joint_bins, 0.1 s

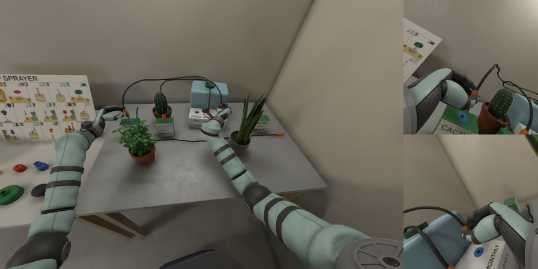R joints 46 13 -8 78 -41 -75 168, 717 -299 129, 98 -12 -16, -9 -98 18, 9, tips 12 29 104, 20 50 106, 5 51 105. L joints 48 17 5 73 84 -40 31, 727 144 148, 34 -93 -16, -93 -31 -18, 9, tips 14 -31 103, 19 -53 105, 4 -52 105. Torso joints 163. Base. Head -16 34. Camera 200 -25 516, 65 -23 -73, -27 -96 7

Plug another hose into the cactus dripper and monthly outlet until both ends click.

128 128 128 128 128 128 128 0 128 128 128 128 128 128 128 128 128 128 128 128 128 128 128 128 0 128 128 128 128 128 128 128 128 128 128 128 128 128 128 128
